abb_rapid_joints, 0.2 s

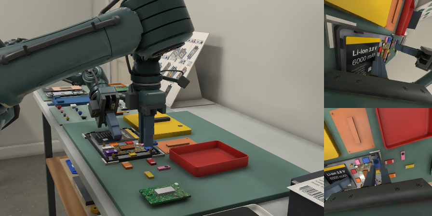R joints 112 17 -109 96 -70 76 -106, 431 -23 54, 0 0 -100, 0 -100 0, 16. L joints 83 63 -96 116 -50 39 -153, 398 93 35, 2 -84 -54, -1 -54 84, 0. Torso joints 246. Base. Camera 118 -780 341, 41 88 -25, 91 -42 2
T_ROB_R: MoveAbsJ [111.9,16.5,-109.1,96.4,-69.9,76.1,-106.1], vmax, fine, tool0;
T_ROB_R: g_MoveTo 15.6;
T_ROB_L: MoveAbsJ [82.6,63.1,-95.6,116.4,-49.7,39.4,-153.2], vmax, fine, tool0;
T_ROB_L: g_MoveTo 0.0;
Set_torso [245.6];
Set_base [0.0,0.0,0.0];

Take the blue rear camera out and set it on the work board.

T_ROB_R: MoveAbsJ [113.6,24.0,-111.3,101.3,-70.1,75.9,-109.4], vmax, fine, tool0;
T_ROB_R: g_MoveTo 0.1;
T_ROB_L: MoveAbsJ [82.6,62.1,-97.7,116.0,-52.3,39.8,-151.5], vmax, fine, tool0;
Set_torso [242.4];
Set_base [0.2,0.1,0.0];
